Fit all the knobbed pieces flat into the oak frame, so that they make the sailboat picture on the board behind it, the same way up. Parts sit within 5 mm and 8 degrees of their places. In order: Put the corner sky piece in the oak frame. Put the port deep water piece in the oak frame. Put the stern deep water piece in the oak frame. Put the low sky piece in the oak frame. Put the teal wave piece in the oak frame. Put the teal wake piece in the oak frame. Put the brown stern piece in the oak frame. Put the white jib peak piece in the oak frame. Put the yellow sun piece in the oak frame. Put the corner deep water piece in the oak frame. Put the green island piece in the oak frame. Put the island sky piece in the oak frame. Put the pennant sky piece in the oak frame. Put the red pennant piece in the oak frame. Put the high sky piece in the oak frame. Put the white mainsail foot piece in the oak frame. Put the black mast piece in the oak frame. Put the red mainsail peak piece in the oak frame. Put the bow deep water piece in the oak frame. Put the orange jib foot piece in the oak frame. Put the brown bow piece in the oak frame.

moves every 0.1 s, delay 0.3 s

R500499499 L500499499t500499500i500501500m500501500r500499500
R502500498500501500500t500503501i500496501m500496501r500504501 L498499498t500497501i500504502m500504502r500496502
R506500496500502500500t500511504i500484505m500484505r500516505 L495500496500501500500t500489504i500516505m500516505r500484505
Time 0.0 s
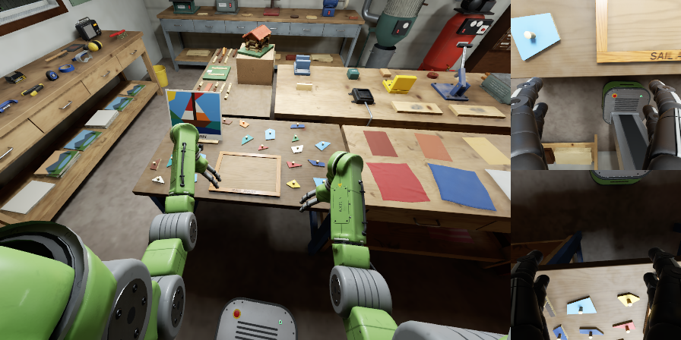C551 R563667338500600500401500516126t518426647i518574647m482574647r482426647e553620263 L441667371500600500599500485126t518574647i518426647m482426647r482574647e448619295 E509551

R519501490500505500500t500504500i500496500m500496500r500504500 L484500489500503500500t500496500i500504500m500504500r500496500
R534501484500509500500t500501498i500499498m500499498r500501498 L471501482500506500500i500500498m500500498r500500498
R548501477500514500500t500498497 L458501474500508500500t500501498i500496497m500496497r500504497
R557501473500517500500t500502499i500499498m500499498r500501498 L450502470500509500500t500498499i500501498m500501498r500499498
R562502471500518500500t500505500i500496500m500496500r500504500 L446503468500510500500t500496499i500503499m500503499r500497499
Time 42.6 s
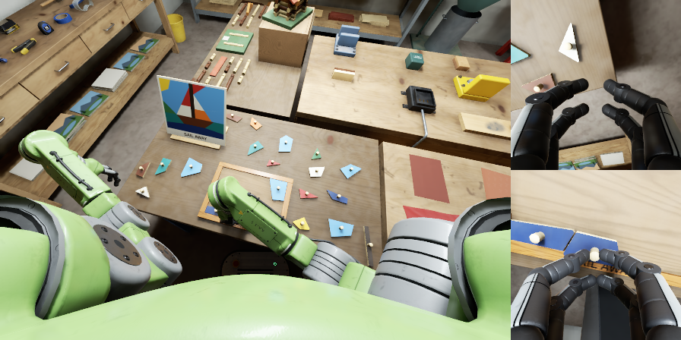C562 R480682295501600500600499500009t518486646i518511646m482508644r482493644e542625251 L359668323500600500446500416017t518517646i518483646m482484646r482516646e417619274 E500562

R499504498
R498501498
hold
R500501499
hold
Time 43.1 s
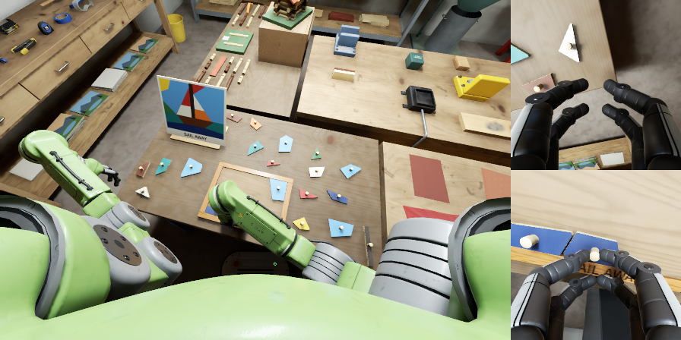C562 R479686295500600500600500499009t518487646i518511646m482508644r482493644e542626251 L359668323500600500446500416017t518517646i518483646m482484646r482516646e417619274 E500562

hold
R500500499
Rt500503499i500495498r500501500
Rt500501500i500498500
R500500499t500499500i500501500m500501500r500499500
Rt500498500i500501500m500502500r500498500
Rt500498500i500502500m500503500r500497500
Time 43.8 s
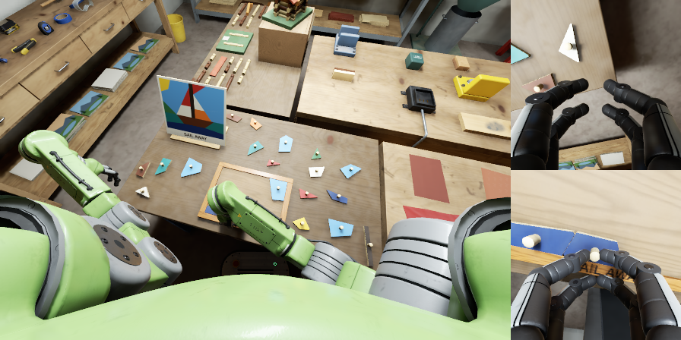C562 R478686295500600500600500499010t518486646i518512646m482508644r482493644e542626251 L359668323500600500446500416017t518517646i518483646m482484646r482516646e417619274 E500562

R501500499t500498500
Rt500499500
Ri500502500m500503501r500496501
Ri500502500m500504502r500495502
Rm500505502r500495502
Rt500499500i500502500r500496501
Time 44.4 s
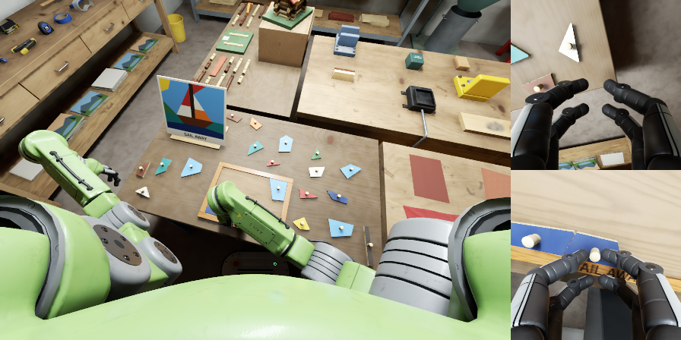C562 R478687295500600500600500499015t518484646i518514646m482511644r482489644e542627251 L359668323500600500446500416017t518517646i518483646m482484646r482516646e417619274 E500562

Rt500497501i500504501m500505501r500495501
Rt500497500
Rt500498500i500502500
Ri500501500
Rm500501500r500499500
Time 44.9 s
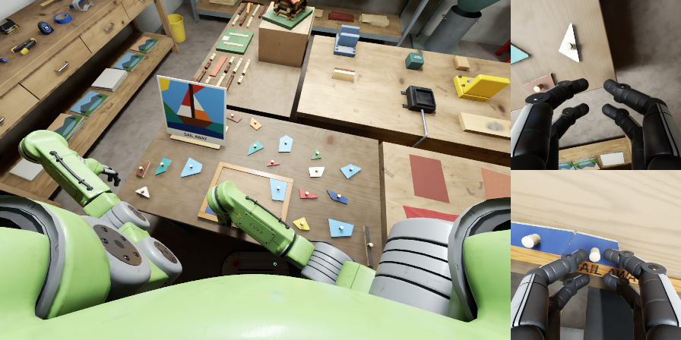C562 R478687295500600500600500499021t518481647i518519647m482518646r482482647e542627251 L359668323500600500446500416017t518517646i518483646m482484646r482516646e417619274 E500562

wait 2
R501495499t500501499i500498499m500498499r500503499
R501490499t500505499i500493498m500493498r500508498
R504483501500502500500t500501500i500499500m500499500r500501500
R510479503500505500500t500503500i500495499m500496499r500504499
R523483510500513500500t500499501i500502501m500502501r500498501
R537491516500521500500
